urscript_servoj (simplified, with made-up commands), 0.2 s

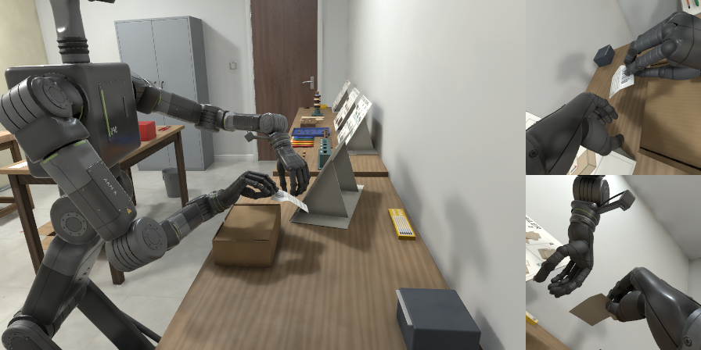R joints 27 4 -81 83 -87 -86 88, 455 48 176, 95 -21 -22, 24 11 96, 0, tips 15 40 124, 21 51 126, 4 52 125, -12 48 121, -27 49 110. L joints 56 43 -63 91 80 -56 -20, 503 149 135, -1 -4 -100, -53 85 -2, 30, tips 15 -25 124, 21 -70 125, 4 -70 125, -13 -70 122, -27 -71 109. Torso joints 379. Base. Camera 461 -898 535, -3 95 -31, 100 2 -4
right: servoj([0.4752, 0.0757, -1.4124, 1.4506, -1.5196, -1.5013, 1.5431])
right: rq_move(255)
right: set_thumb([0.015, 0.040, 0.124])
right: set_index([0.021, 0.051, 0.126])
right: set_middle([0.004, 0.052, 0.125])
right: set_ring([-0.012, 0.048, 0.121])
right: set_little([-0.027, 0.049, 0.110])
left: servoj([0.9690, 0.7589, -1.0970, 1.5879, 1.3891, -0.9780, -0.3517])
left: rq_move(176)
left: set_thumb([0.015, -0.025, 0.124])
left: set_index([0.021, -0.070, 0.125])
left: set_middle([0.004, -0.070, 0.125])
left: set_ring([-0.013, -0.070, 0.122])
left: set_little([-0.027, -0.071, 0.109])
set_torso([0.379])
set_base([0.000, 0.000, 0.0000])

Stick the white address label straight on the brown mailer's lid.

right: servoj([0.4831, 0.0634, -1.4377, 1.4267, -1.5139, -1.5175, 1.5566])
right: set_thumb([0.014, 0.048, 0.121])
right: set_index([0.021, 0.046, 0.124])
right: set_middle([0.004, 0.050, 0.124])
right: set_ring([-0.013, 0.048, 0.122])
right: set_little([-0.027, 0.050, 0.110])
left: servoj([0.9719, 0.7519, -1.0990, 1.5806, 1.3922, -0.9830, -0.3510])
left: set_little([-0.027, -0.072, 0.109])
set_base([0.000, 0.000, -0.0001])
